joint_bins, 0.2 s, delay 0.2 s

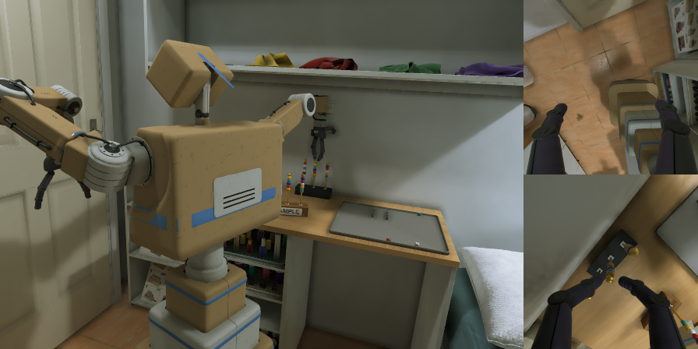R joints -3 120 -91 38 43 79 -15, 93 -801 189, 0 0 -100, -83 56 0, 22, tips 0 -20 146, 0 19 146. L joints 122 26 -106 97 -84 25 -110, 409 217 137, 0 0 -100, 0 -100 0, 126, tips 0 75 146, 0 -74 147. Torso joints 387. Base. Camera -703 688 521, 58 -77 -25, -79 -61 5

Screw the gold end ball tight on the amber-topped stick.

124 129 127 133 131 121 130 45 128 128 128 128 128 128 128 128 128 128 128 128 128 255 128 128 128 128 128 128 128 128 128 128
